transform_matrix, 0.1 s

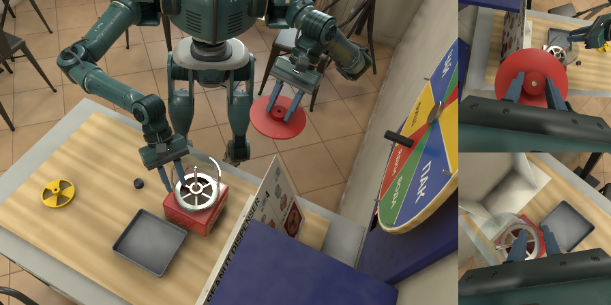R 628 -112 238, 51 26 -82, 46 -89 0, 30. L 522 146 402, 45 -34 -83, -60 -80 0, 39. Base. Camera 1078 -46 1037, -56 8 -82, 5 100 6
right matrix: 0.727 0.463 0.507 0.628 0.383 -0.886 0.261 -0.112 0.570 0.005 -0.821 0.238; gripper: 0.030
left matrix: 0.662 -0.601 0.449 0.522 -0.496 -0.799 -0.339 0.146 0.562 0.002 -0.827 0.402; gripper: 0.039
base: 0.000 0.000 0.000

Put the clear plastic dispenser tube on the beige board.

right matrix: 0.726 0.463 0.508 0.628 0.383 -0.886 0.261 -0.113 0.571 0.005 -0.821 0.215
left matrix: 0.662 -0.601 0.449 0.522 -0.496 -0.800 -0.339 0.146 0.563 0.001 -0.827 0.403; gripper: 0.030
